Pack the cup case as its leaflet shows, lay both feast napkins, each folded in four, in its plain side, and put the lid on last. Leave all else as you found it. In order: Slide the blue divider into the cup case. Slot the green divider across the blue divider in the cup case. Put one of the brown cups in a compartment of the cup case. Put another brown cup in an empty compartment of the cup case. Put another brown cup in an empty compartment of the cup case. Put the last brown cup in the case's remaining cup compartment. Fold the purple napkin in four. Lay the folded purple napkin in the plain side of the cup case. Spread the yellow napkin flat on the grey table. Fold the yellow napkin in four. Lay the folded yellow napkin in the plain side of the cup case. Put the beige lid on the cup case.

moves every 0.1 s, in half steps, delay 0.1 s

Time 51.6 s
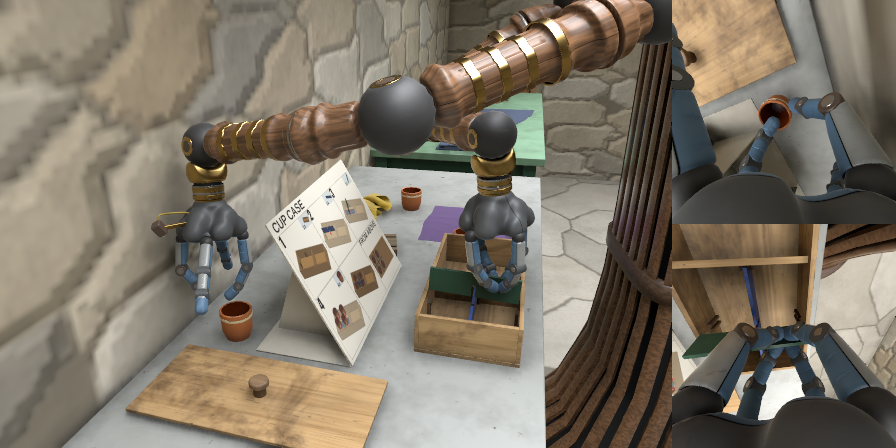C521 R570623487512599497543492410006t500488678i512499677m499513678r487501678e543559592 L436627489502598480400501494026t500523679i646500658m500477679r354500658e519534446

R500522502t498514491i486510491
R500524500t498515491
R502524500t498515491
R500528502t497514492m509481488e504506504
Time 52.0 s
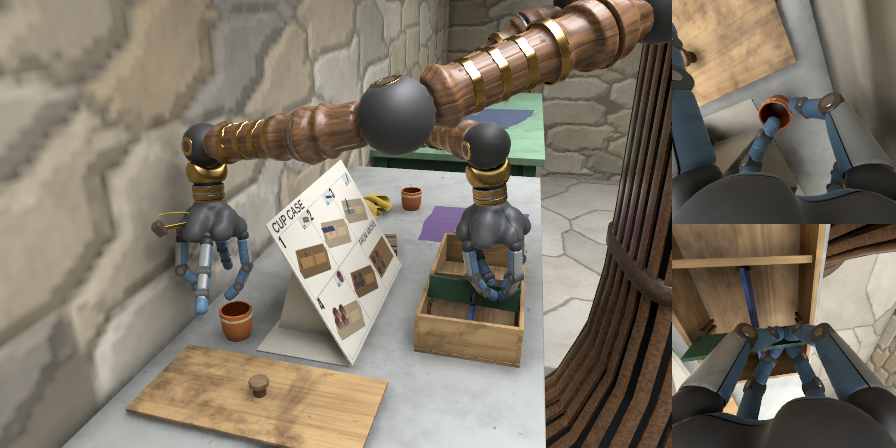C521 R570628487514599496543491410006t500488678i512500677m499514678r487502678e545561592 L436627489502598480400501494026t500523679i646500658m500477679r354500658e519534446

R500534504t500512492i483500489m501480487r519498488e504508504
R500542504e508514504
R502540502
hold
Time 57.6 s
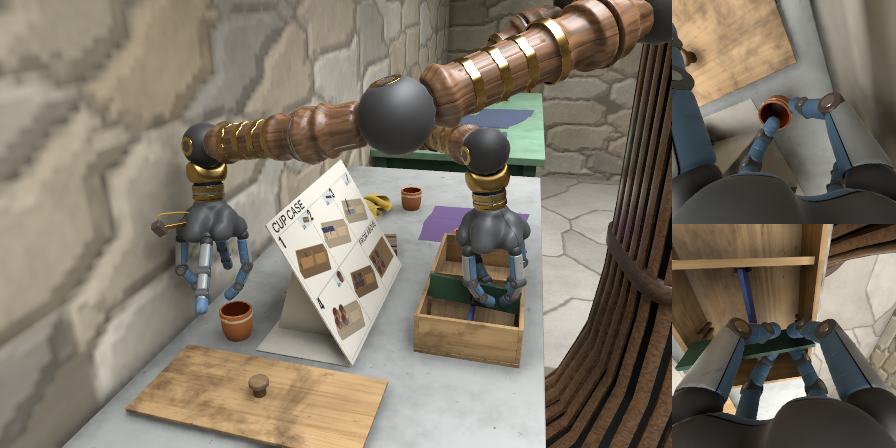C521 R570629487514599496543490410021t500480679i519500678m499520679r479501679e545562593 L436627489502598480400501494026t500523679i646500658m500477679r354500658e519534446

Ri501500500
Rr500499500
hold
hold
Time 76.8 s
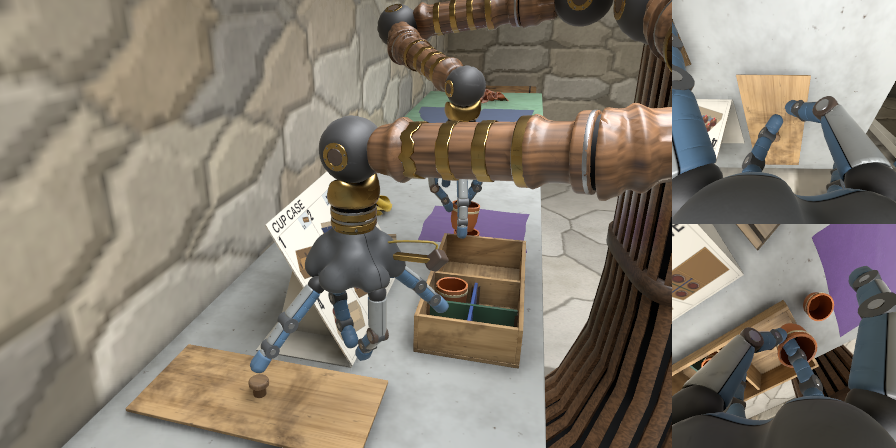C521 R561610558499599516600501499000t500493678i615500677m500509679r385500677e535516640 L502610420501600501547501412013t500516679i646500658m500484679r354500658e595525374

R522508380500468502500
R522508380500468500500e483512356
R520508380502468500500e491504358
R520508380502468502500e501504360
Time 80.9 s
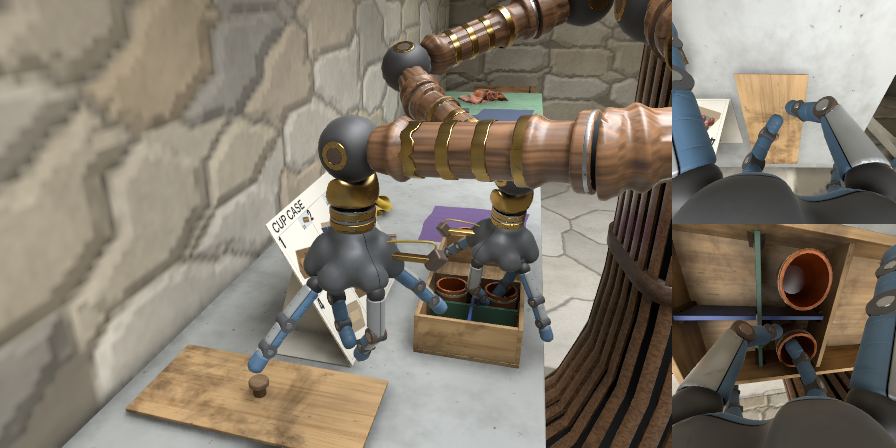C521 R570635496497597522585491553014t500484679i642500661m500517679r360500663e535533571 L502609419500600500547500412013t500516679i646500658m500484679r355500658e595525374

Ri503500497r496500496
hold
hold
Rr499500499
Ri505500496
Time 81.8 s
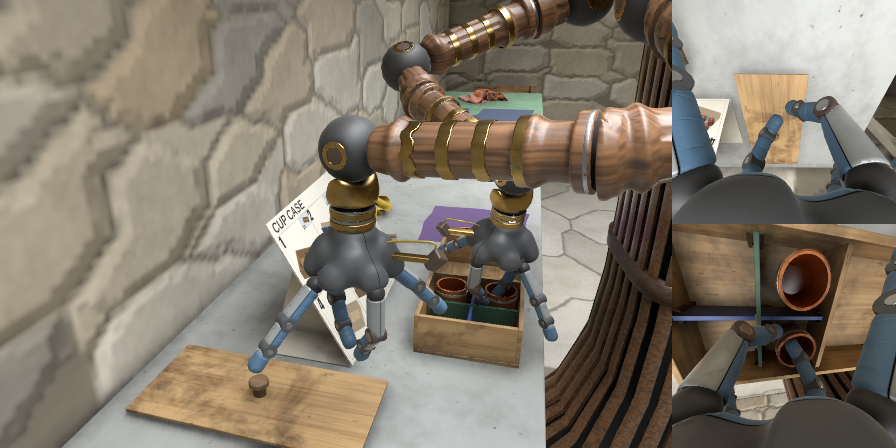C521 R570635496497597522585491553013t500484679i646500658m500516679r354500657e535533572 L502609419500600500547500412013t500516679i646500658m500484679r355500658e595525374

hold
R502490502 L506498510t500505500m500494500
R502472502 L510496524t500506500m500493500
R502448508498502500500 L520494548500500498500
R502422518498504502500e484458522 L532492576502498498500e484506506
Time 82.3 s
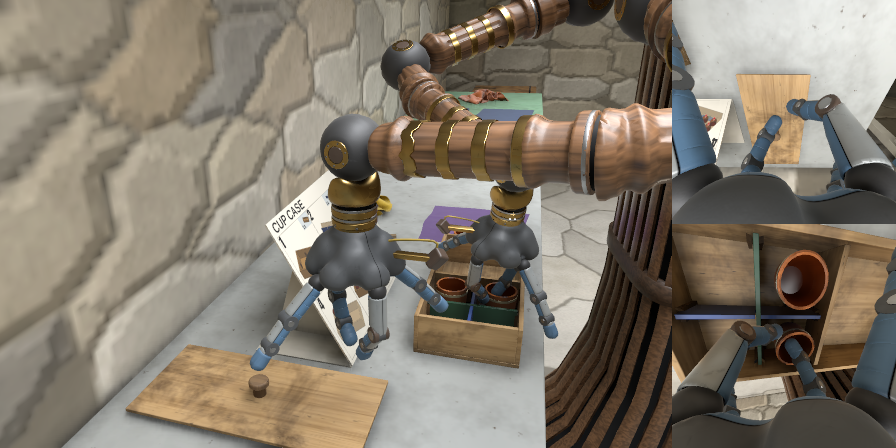C521 R570632496497597522585491553013t500484679i646500657m500516679r354500657e534532572 L502609421500600500547500412020t500520679i646500658m500480679r355500658e595525374

R502426550498510504500t500495500m500505500e478456548 L542490600502498496500t500501500
R504454592494518506500t500494500m500507500e478472588 L548488612502500494500
R504482624492522506500e482488622 L548490618504500494500
R503498634492524506500 L548488618504498494500
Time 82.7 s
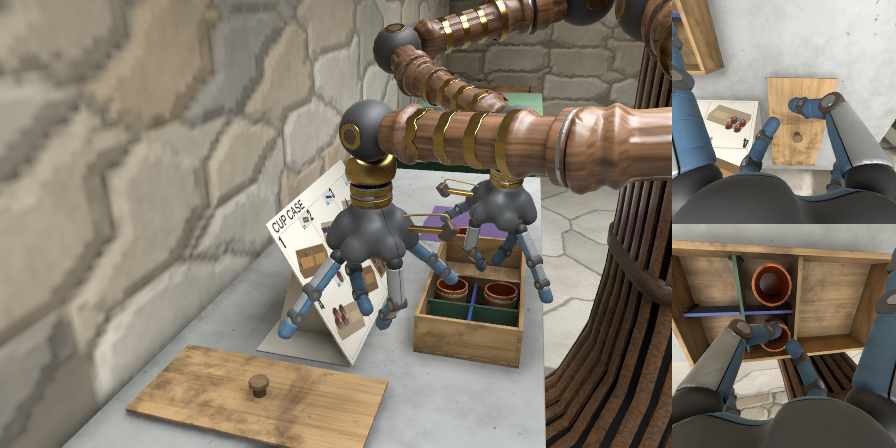C521 R570619506495598519589495546020t500480679i646500657m500519679r354500657e530524585 L511608441503600501548500412026t500522679i646500658m500477679r355500658e590527375

R503506634494526506500 L550490616504498494500
R505506632494526506500 L548490614504500494500
R507504630492524506500 L548490614504500494500e438526534
R507506632492524506500 L550492616504500494500e432528542
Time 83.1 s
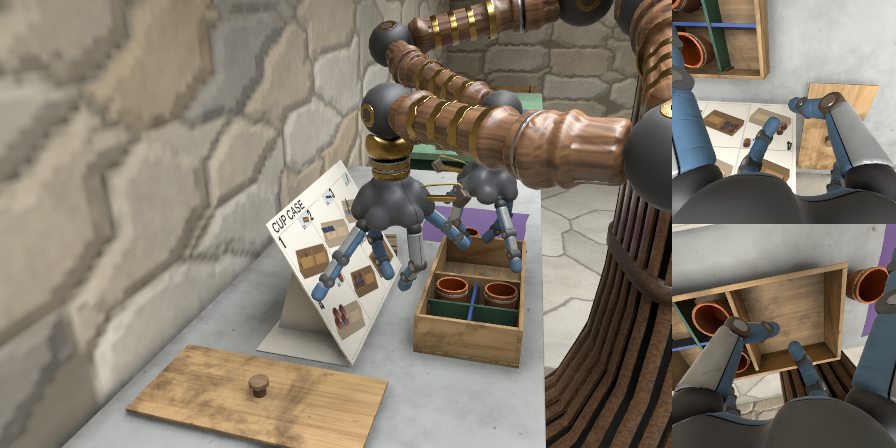C521 R570619535493599513596503529026t500478679i646500657m500523679r354500657e530524616 L521606466506600504549500413026t500523679i646500658m500477679r355500658e579533381

R504506630492524506500 L550496616504500494500e430532548
R502506624492524506500 L546498610504498494500e432534552
R494504618492524504500 L544502604504498494500
R478504612492524504500 L542506602504500496500
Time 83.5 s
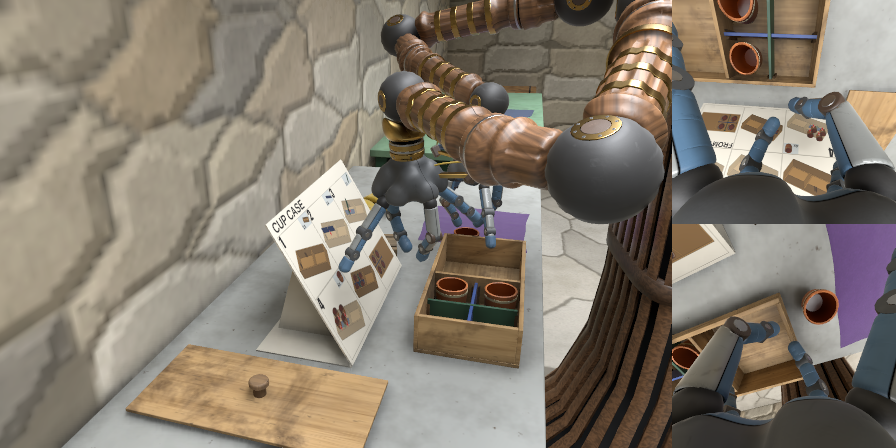C521 R570621563491599507599509510026t500478679i646500657m500523679r354500657e541521651 L531605491510599506550500413026t500523679i646500658m500477679r355500658e564539391

R466504606492524504500 L542510602504500496500
R460506604490526504500 L542514600504500496500
R454506604490528504500 L544516602504500496500
R436506596490528504500 L546522606504498496500e446542590
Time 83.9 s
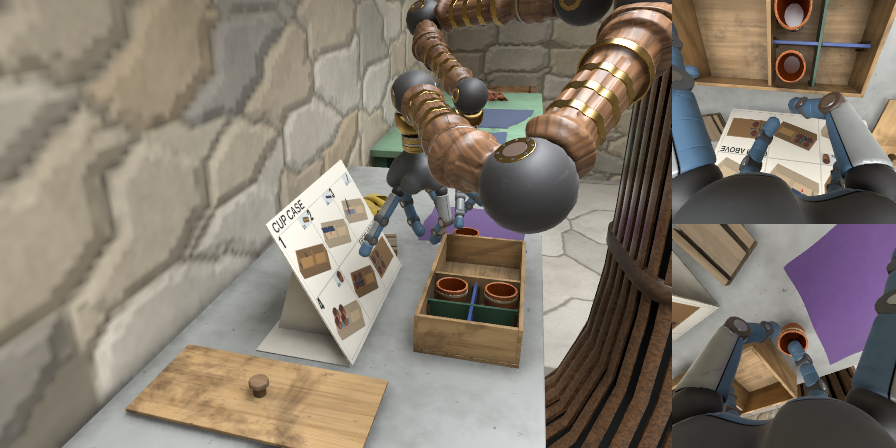C521 R563622587489599502599511491026t500478679i646500657m500523679r354500657e562512681 L540607513513599508550500413026t500523679i645500658m500477679r354500658e551548406

R414506584488528504500 L546526610504498494500
R394506570488528504500 L546528610
R384504558488526502500 L546530608504500496500
R382504550488524502500 L546532608504500496500
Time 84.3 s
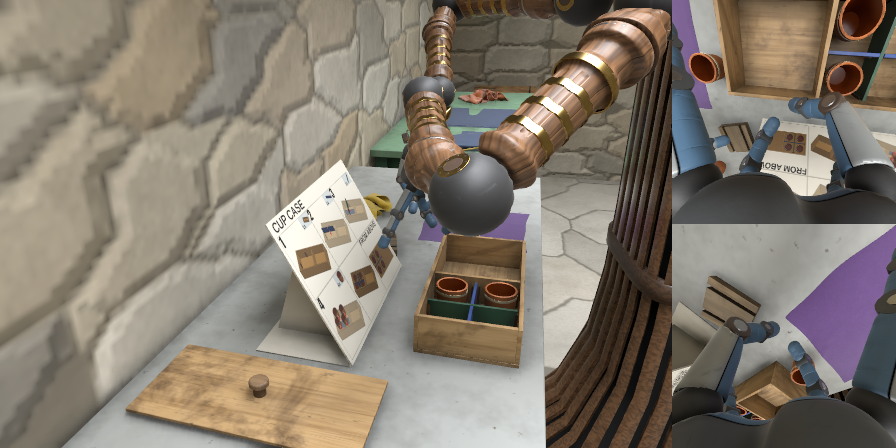C521 R545624606486599496594512469026t500478679i646500657m500523679r354500657e581503695 L551613537517598509551500414026t500523679i645500658m500477679r354500658e540558428

R382504548488524504500 L546530608504498496500
R384504548490526502500 L548530610506498496500e486536604
R384504548488526502500 L546530610506498496500
R382504548488524502500 L542528604506500496500
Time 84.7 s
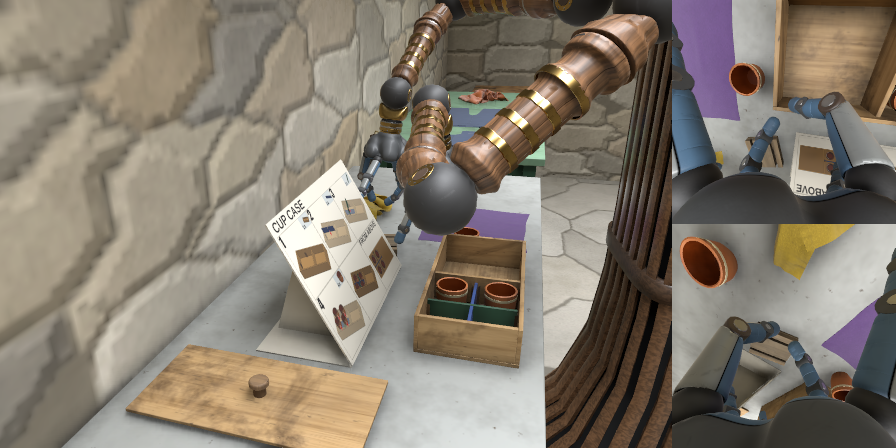C521 R519625617485598490586508450026t500478679i646500657m500523679r354500657e582501696 L561620562520597511552499414026t500523679i645500658m500477679r355500658e535567452

R384504550488524502500e482526488 L540526594506500496500
R388502544490524502500e474530482 L530518570
R396504540490522502500e470536478 L518512544504498500500
R422502528492516502500 L508504520
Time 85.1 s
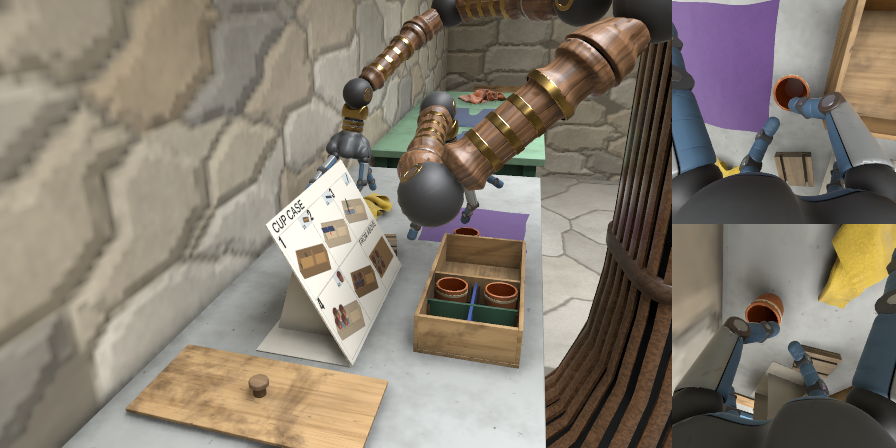C521 R493626629482597484576503435026t500478679i646500657m500523679r354500657e579506694 L570626582523596512552498414026t500523679i645500658m500477679r355500658e535573472

R450500518496510502500 L504500504
R478500506498506502500
hold
R502498498
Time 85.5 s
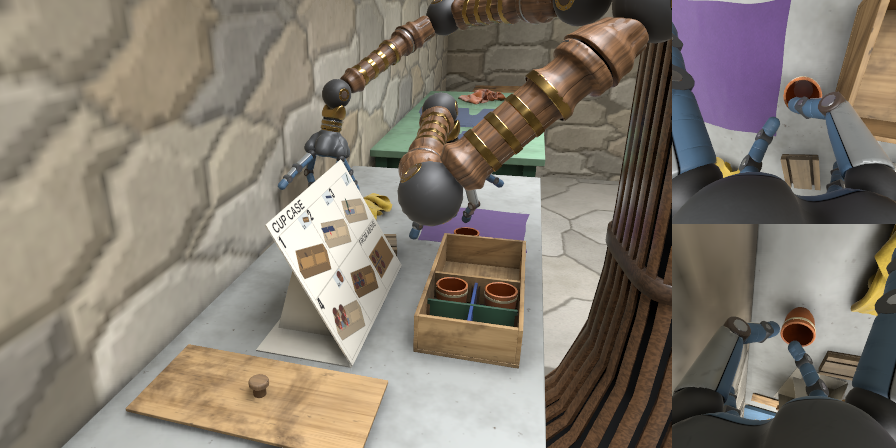C521 R480627633480596480570500428026t500478679i646500657m500523679r354500657e576511691 L571626585523596514552500415026t500523679i645500658m500477679r355500658e536573474

hold
hold
hold
R502498496
R502498494 L498500496
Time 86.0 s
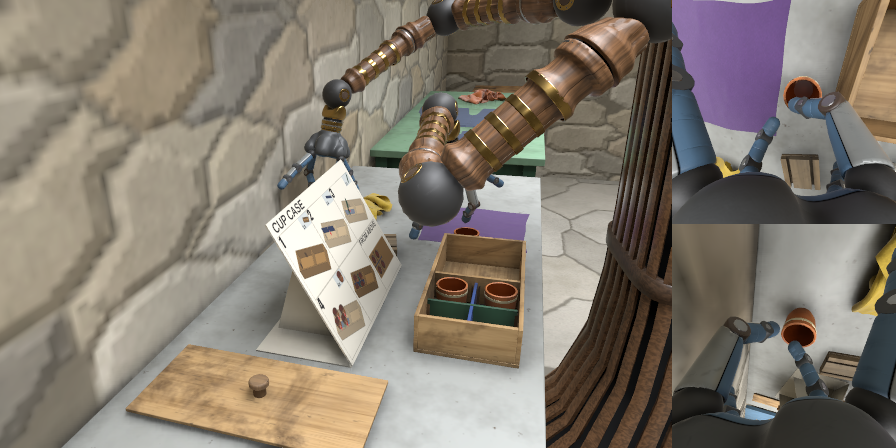C521 R480627633480596481569500428026t500478679i646500657m500523679r354500657e576511691 L571626585523596514552500415026t500523679i645500658m500477679r355500658e536574474

R502498494
hold
hold
R502500498 L502500498
R504508498 L504508496
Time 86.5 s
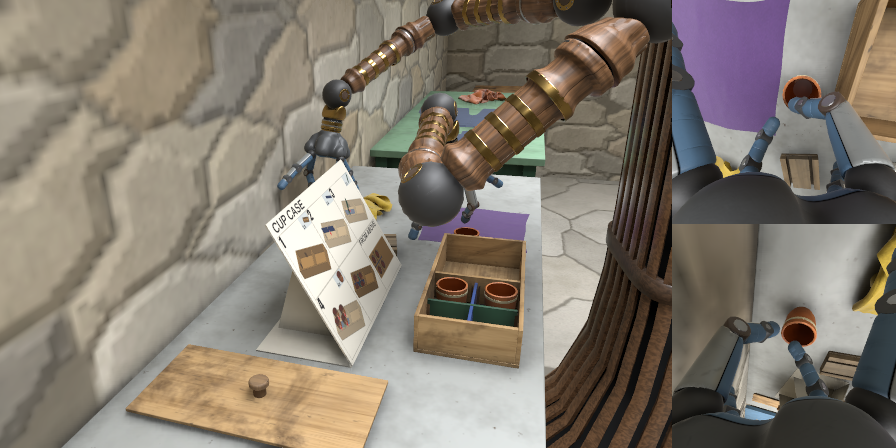C521 R479627633480596481570500428026t500478679i646500657m500523679r354500657e576511691 L570627585523596514552500415026t500523679i645500658m500477679r355500658e536573474

R504518498502500498500 L504520494
R502530498 L504532496502500500500
R502538498500500500500e492528490 L504538496
R502534498e492526490 L502536496
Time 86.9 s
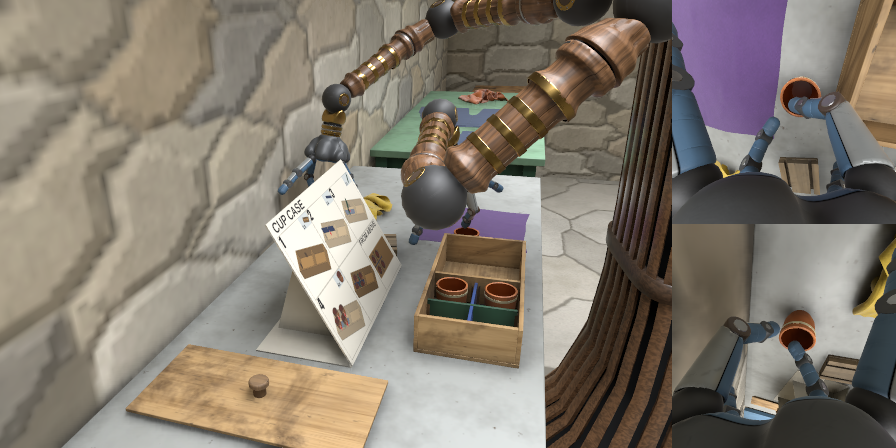C521 R480631633481596481570500428026t500478679i646500657m500523679r354500657e575514690 L570631585523596515552500415026t500523679i645500658m500477679r355500658e538575472

R502524496e490518490 L500526498500500500500
R502512498e496514494 L502512498
Re496508496
hold
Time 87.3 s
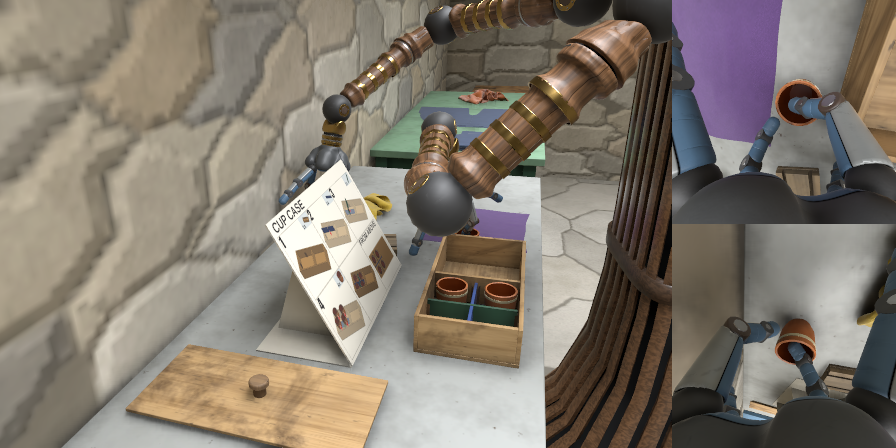C521 R480637633481596481570500428026t500478679i646500657m500523679r354500657e574518689 L571637585524596514552500415026t500523679i645500658m500477679r355500658e539577471

Rt500504500m500496500 Lt500498500m500503500
Rt500506500m500494500 Lt500495500m500506500
Rt500506500 L502500498
Rt500506499m500493499 Lt500495500m500506499
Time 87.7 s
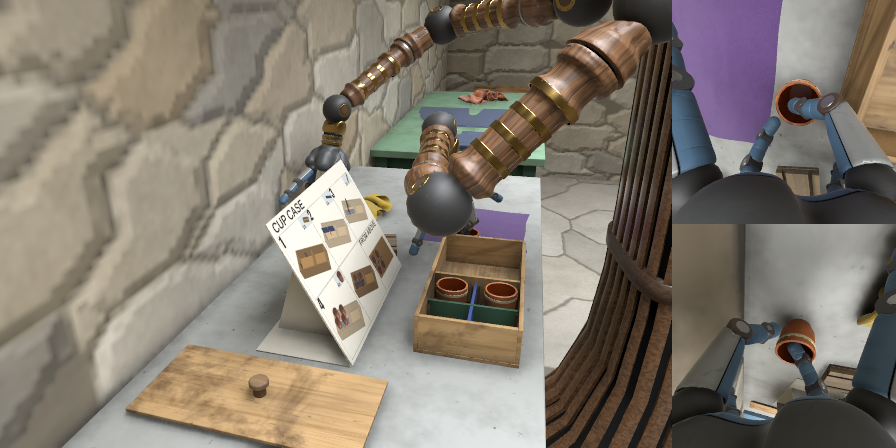C521 R480637633481596481570500428022t500480679i646500657m500522680r354500657e574517689 L571637584523596515552500415024t500522679i646500658m500478679r355500658e539577471

Rt500506499m500494499 Lt500495500m500506499
Rt500505500m500494500 Lt500495500m500506500
Rt500504500m500495500 Lt500495500m500505500
Rt500505500m500495500 Lt500495500m500505500
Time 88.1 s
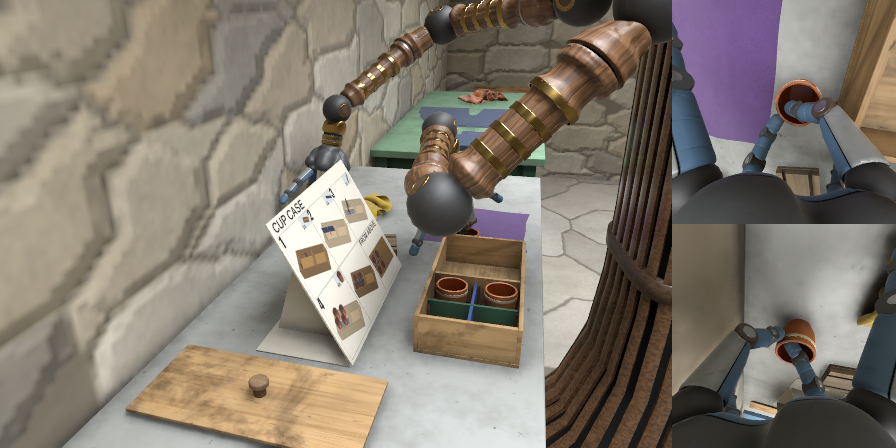C521 R480637633481596481570500428006t500488679i646500657m500514679r354500657e574517689 L571637584523596515552500415008t500514679i645500658m500486679r355500658e539577471

Rt500505500m500494500 Lt500495500m500506500
Rt500505497i499500501m500491495r501500501 Lt500497500m500505500
Rt500516490i494500505m500476485r504500504 Lt500492494i498500502m500514491r502500502
Rt500525483i493500506m500464473r507500506 Lt500483488i492500506m500526480r508500506
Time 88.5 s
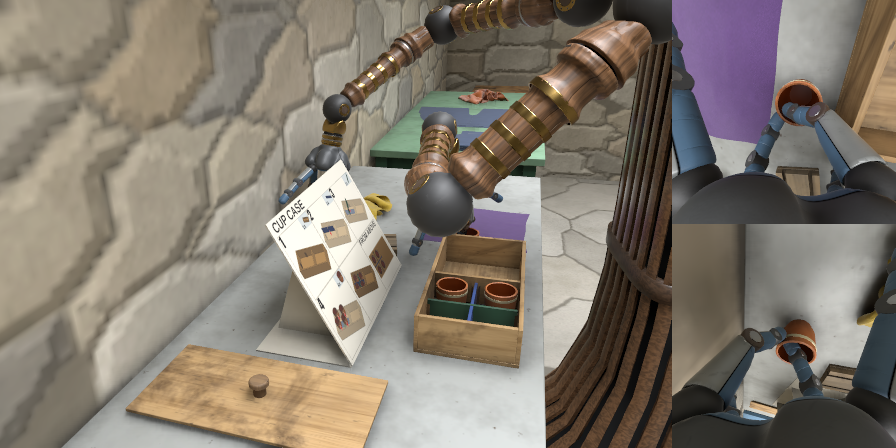C521 R480637633481596481570500428000t500491680i646500657m500511681r354500657e574517689 L571637584523596515552500415001t500510680i645500658m500490681r355500658e539577471

Rt500527482i492500506m500462471r508500506 Lt500476482m500534471
Ri492500506r508500506 Li492500506m500533473r508500506
Ri492500506r508500506 Lt500477484i492500506m500533474r508500506
Ri492500505r508500505 Li492500505r508500505
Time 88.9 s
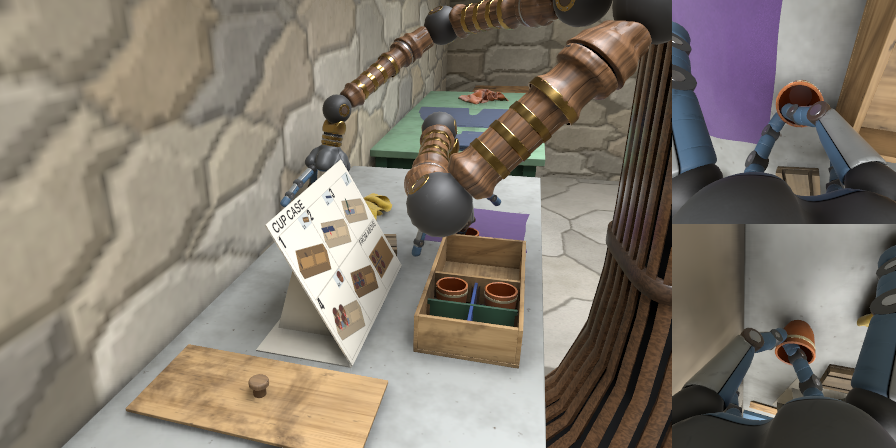C521 R480637633481596481570500428000t500493679i637500664m500509679r363500664e574517689 L571637585523596515552500415000t500509678i637500664m500492678r363500664e539577471

Ri492500505r508500505 Li492500505r508500505
Ri492500505r508500505 Li492500505r508500505
Ri492500505r508500505 Li492500505r508500505
Ri491500505r509500505 Li491500505r509500505
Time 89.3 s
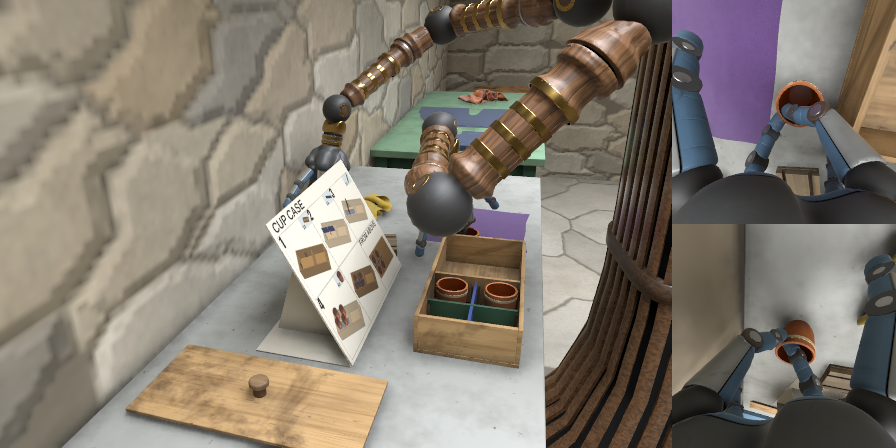C521 R480637633481596481570500428000t500493679i628500671m500509679r372500671e574517689 L571637584523596515552500415000t500509678i628500670m500492678r372500670e539577471

Ri492500504r509500504 L502496498i491500504r509500504
L502482498
Ri496500502r504500502 L500462498e484482506
L500436498
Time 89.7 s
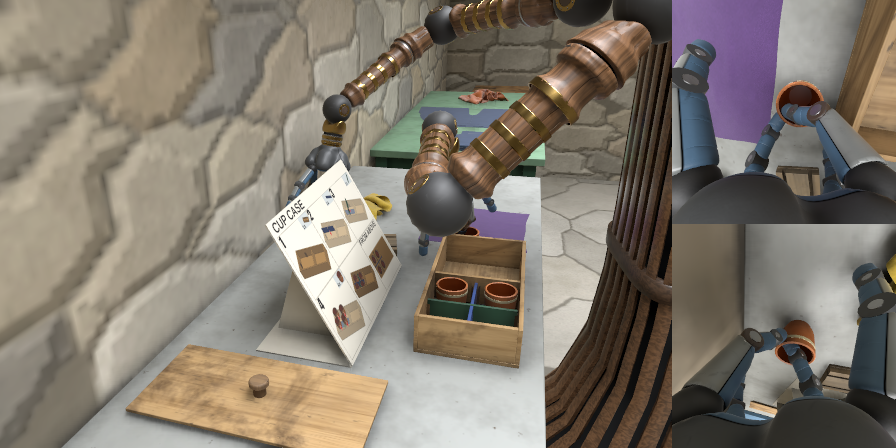C521 R480637633481596481570500428000t500493679i618500676m500509679r383500676e574517689 L571636585523596515552500415000t500509678i617500676m500492678r383500676e539577472

L500414496500502500500
L500406482500508500500
L496412462500516502500e466456490
L488428428498532506500
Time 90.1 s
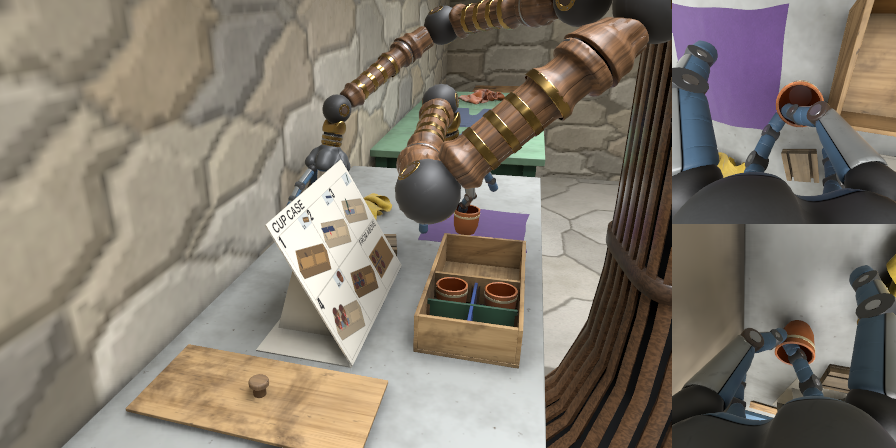C521 R480637633481596481570500428000t500493679i616500677m500509679r384500677e574517689 L570619583523596514550501413000t500509678i617500676m500492678r383500676e534571473

L480446400498546506500
L476458382498552506500
L476466376498554506500e486442408
L476476374496556504500e492440404
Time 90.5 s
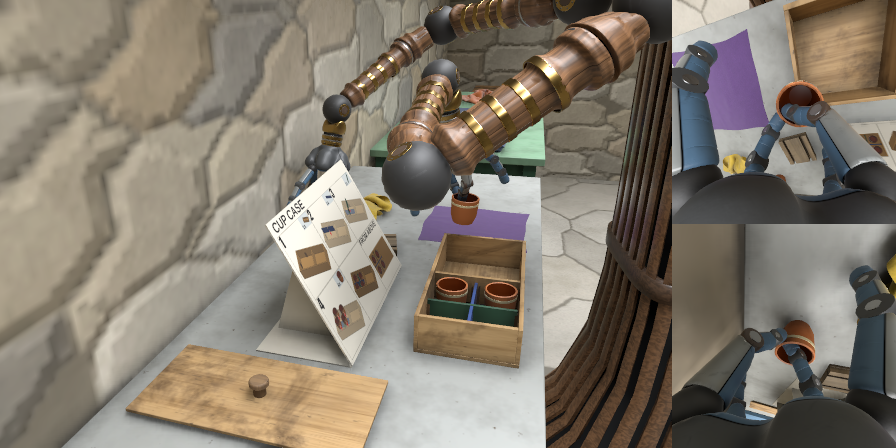C521 R480637633481596481570500428000t500493679i616500677m500509679r384500677e574517689 L566606564521597507522503402000t500509678i617500676m500492678r383500676e528560460

L476484374494558502500e500442402
L476494374494558502500e510444400
L476502372494558500500
L475512372494558498500
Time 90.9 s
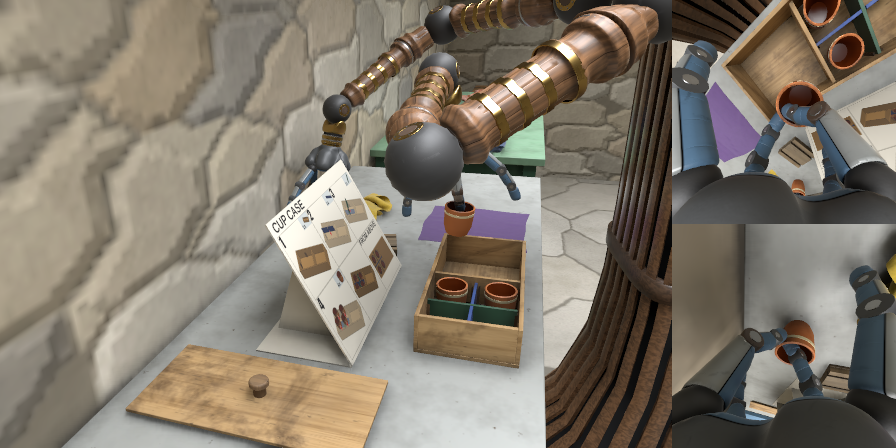C521 R480637633481596481570500428000t500493679i616500677m500509680r384500677e574517689 L560602536519598497479501402000t500509678i617500676m500492678r383500676e529548437

L476522374494558498500
L476530376494556496500
L476534378494554496500
L476536384494552494500
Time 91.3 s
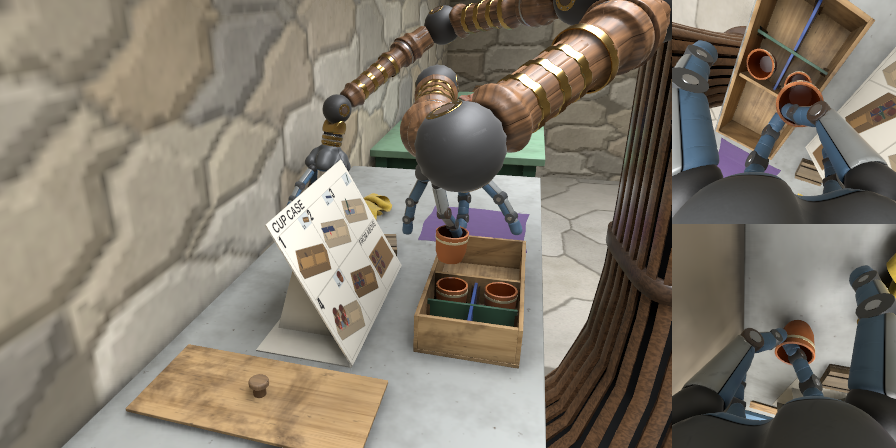C521 R480637633481596481570500428000t500493679i616500677m500509679r384500677e574517689 L555607509517598486440500420000t500509678i617500676m500492678r383500676e537537415

L480534396494546494500e534444442
L486524424494532496500
L492512454496520498500
L496504478498510500500
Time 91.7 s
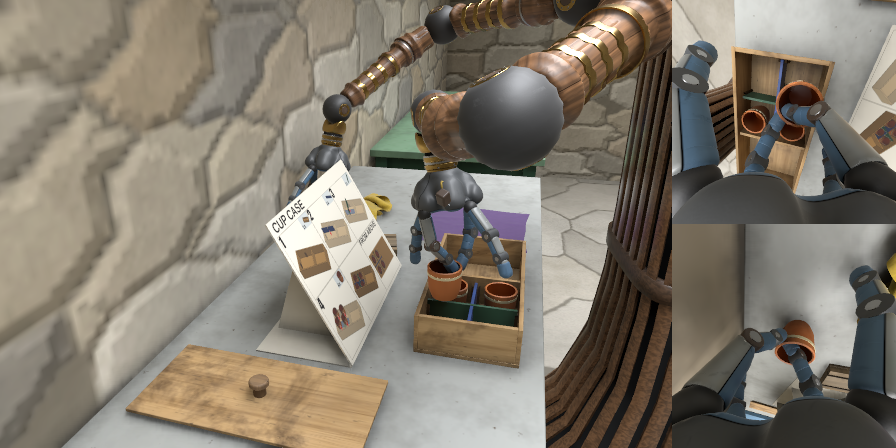C521 R480637633481596481570500428000t500493679i616500677m500509680r384500677e574517689 L550613488516596478418500442000t500509678i617500676m500492678r383500676e546526401

hold
hold
hold
hold
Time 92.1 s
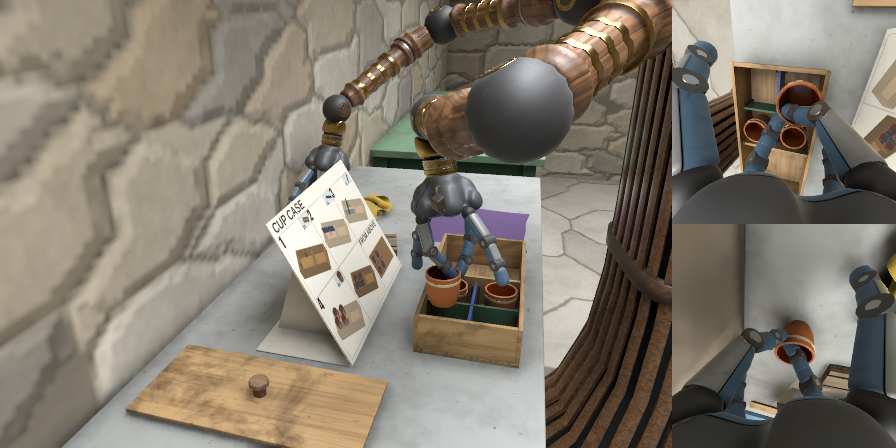C521 R480637633481596481570500428000t500493679i616500677m499509680r384500677e574518689 L549615484515596476415500448000t500509678i617500676m500492678r383500676e547525399

hold
L504500502
hold
hold
hold
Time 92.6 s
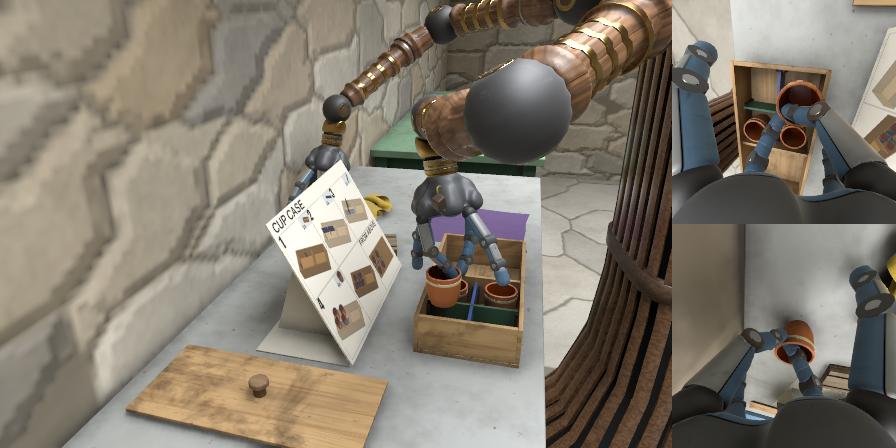C521 R480637633481596481570500428000t500493679i616500677m499509680r384500677e574517689 L549615484515596476415500448000t500509678i617500676m500492678r383500676e546525400

L502514500
L500530498
L500544498
L500552498
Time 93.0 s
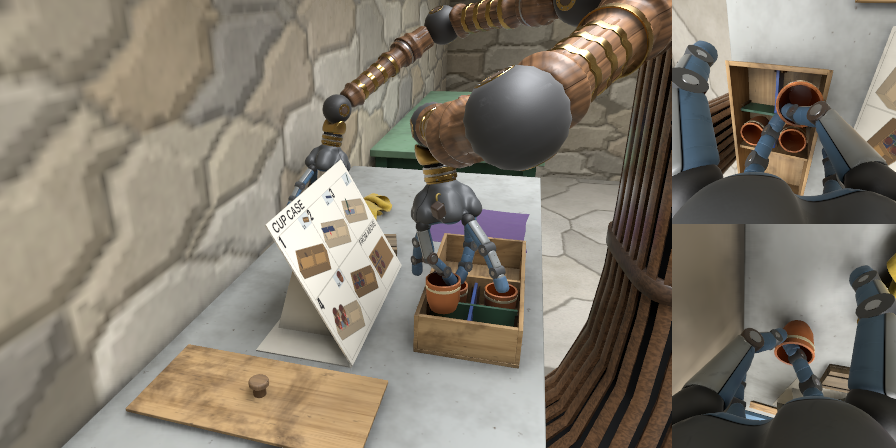C521 R480637633481596481570500428000t500493679i616500677m499509680r384500677e574517689 L549619484515596476415500448000t500509678i617500676m500492678r383500676e547527400

L502552500
L502548500
L502538500
L502528500t500483489i499500501m500526482r501500501
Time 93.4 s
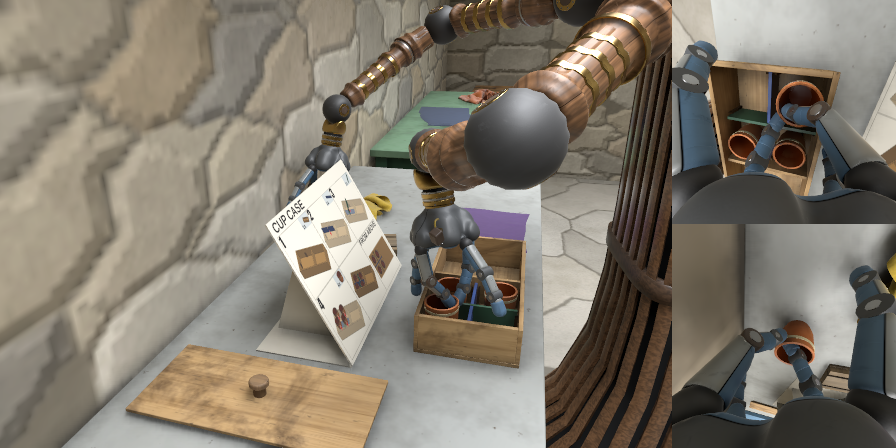C521 R480637633481596481570500428000t500493679i616500677m499509680r384500677e574517689 L549631484515596476415500448000t500509678i617500676m500492678r383500676e547533401

L502514500t500494497m500509495
L502502500t500501500i500500499m500499500r500500499
Li500500499r500500499
Lt500501499m500499499
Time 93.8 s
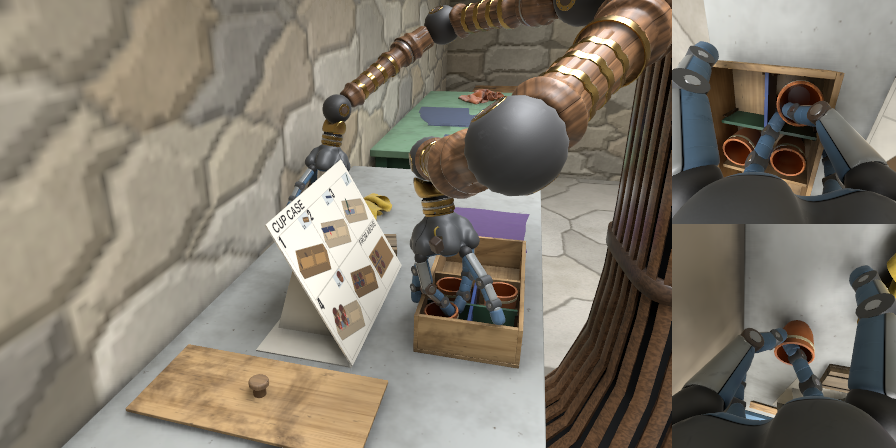C521 R480637633481596481570500428000t500493679i616500677m499509680r384500677e574517689 L549634484515596476415500448001t500511679i616500676m500490679r384500676e548535402

Lt500502499i501500500m500498499r499500500
Lt500504500i508500497m500495500r492500497
Lt500505500i513500493m500494500r487500493
Rm502462471 Lt500503501i518500490r482500490
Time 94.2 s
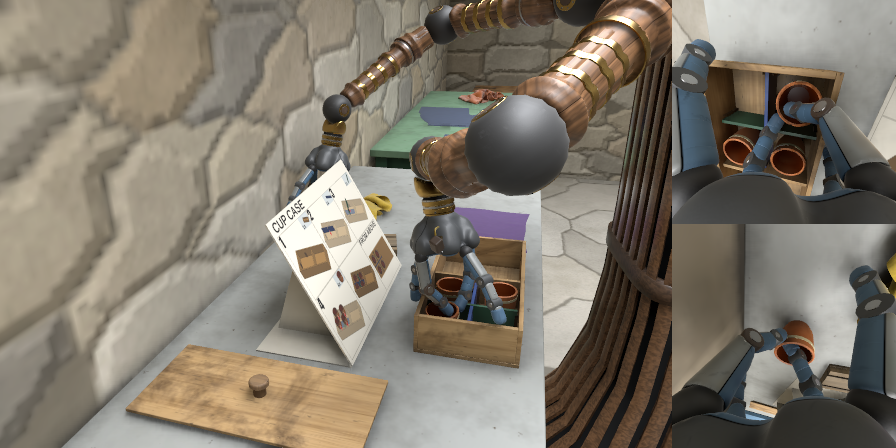C521 R480637633481596481570500428000t500493679i616500677m499509680r384500677e574517689 L549634484515596476415500448005t500513678i618500675m500488678r382500675e548535402

Li516500490r484500490
Li512500492m500500501r488500492
Li510500492r490500492
Li508500494r492500494
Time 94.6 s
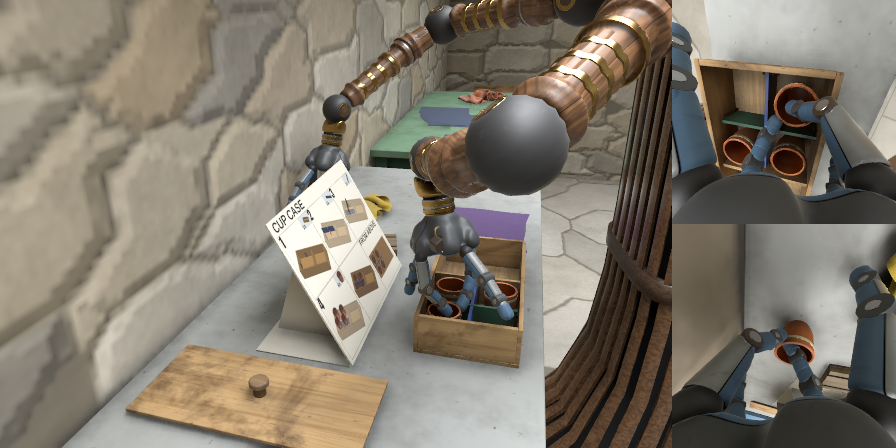C521 R480637633481596481570500428000t500493679i616500677m499509680r384500677e574517689 L549634484515596476415500448014t500516679i639500663m500483679r361500663e548535402

hold
Li503500498r497500498
R502496500 L502496500m500501499
R502482500 L502482500
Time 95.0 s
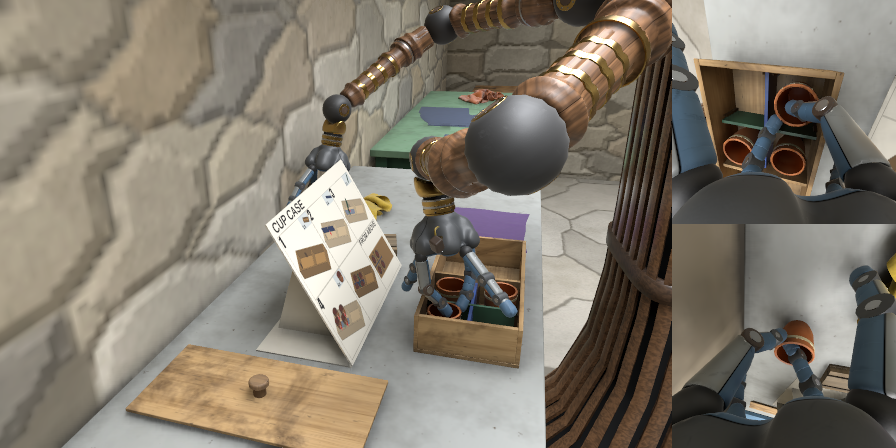C521 R480637633481596481570500428000t500493679i616500677m499509680r384500677e574518689 L549633484515596476415500448013t500516679i646500658m500483680r354500658e548535402

R502462500 L498464496m500500499
R502436500 L486446474502502502500
R504414496e502450508 L470436450506502502500
R508402488e506438510 L450448422508502504500
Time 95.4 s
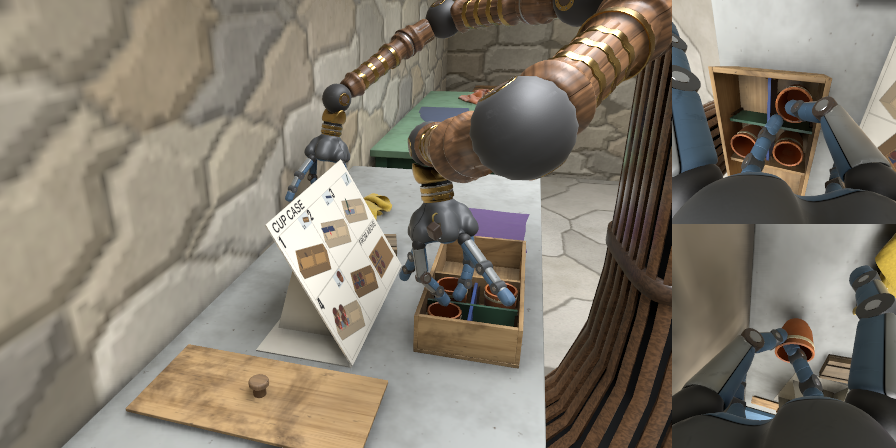C521 R480627633480596481569500428000t500493679i616500677m500510680r384500677e575513691 L546625481513596477414500449013t500516679i645500658m500484678r355500658e549529399

R516404474500502500500e504444506 L434470402510502506500
R528412448500504500500 L428480392512502506500
R540418426500504500500e490440492 L426478392512502506500
R552428412500504498500e484442486 L428480394510502506500
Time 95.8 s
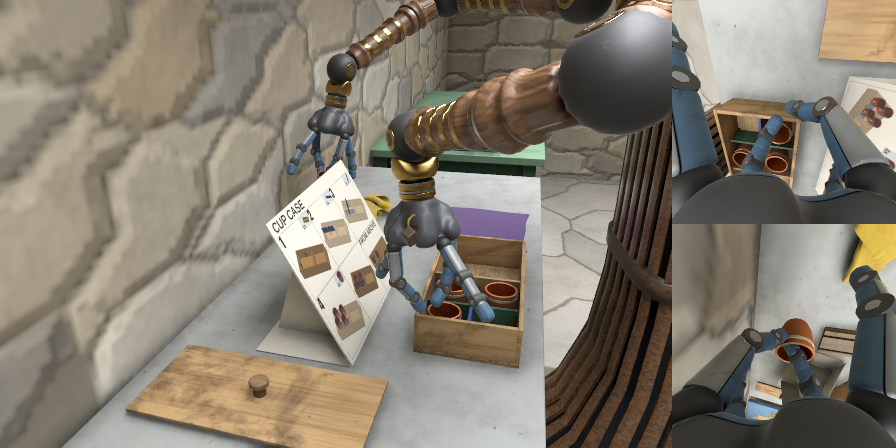C521 R484607625479596482568501427000t500493679i616500677m500510680r384500677e577499693 L532618460510598485413501450013t500516679i645500658m500484678r355500658e565514384

R554430406498506498500e484448484 L426478394510504508500
R554432404498506498500e480452480 L428478394510504508500
R556434406500506498500e474456474 L430478396510502508500
R556432406500506498500e472458472 L432478402510502510500
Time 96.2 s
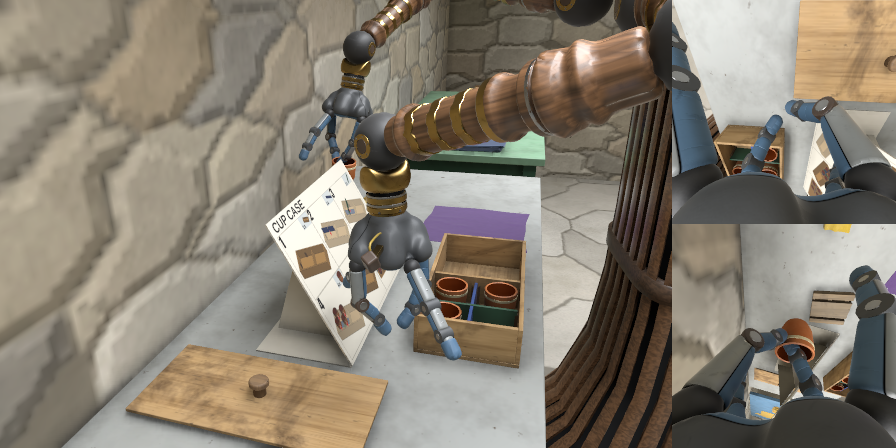C521 R496592604479596483564501423000t500493679i616500677m500510680r384500677e575486690 L515613437505600493412501452013t500516679i645500658m500484678r355500658e581505375

R556432406498504500500e470456466 L438480412508502508500
R554434406498504500500e468456462 L456486436506502506500
R554434406498506498500e462460454 L474490460
R556438404498506498500e458462448 L488494482500500504500
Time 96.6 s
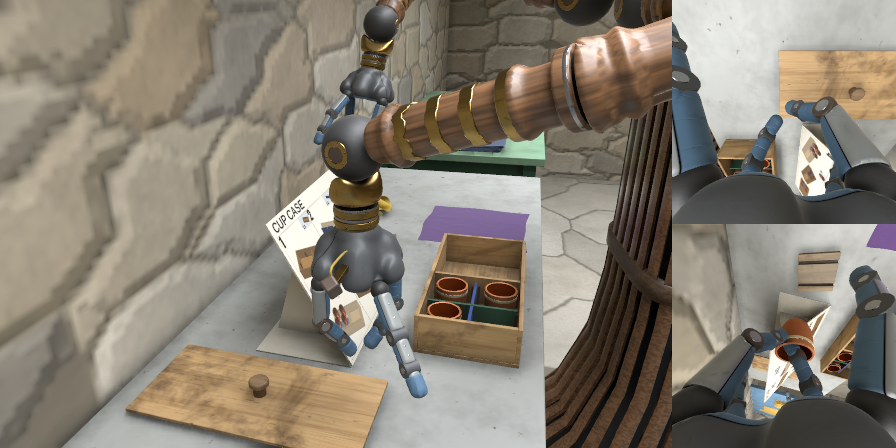C521 R507577583478596484561501421000t500493679i616500677m500510680r384500677e569475683 L503610420501600500411501454013t500516679i645500658m500484678r355500658e588503373

R558444402500506498500t499524483m501461469e452464440 L498496498500500502500
R562460398500506498500e444474430
R564478394500506500500e436486418
R564500392498506500500e430500408
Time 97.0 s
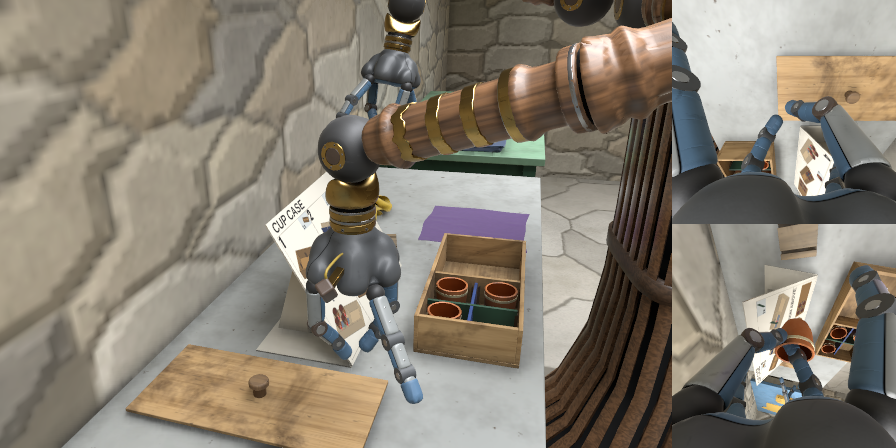C521 R520567561478596486556501417000t500493679i616500677m499510680r384500677e558467670 L502609419500600500411500454013t500516679i645500658m500484678r355500658e589503372

R562518392498506500500e426514398
R560536398500506500500e426528390
R558550402500506500500e430542386
R558560406498506498500e438556384
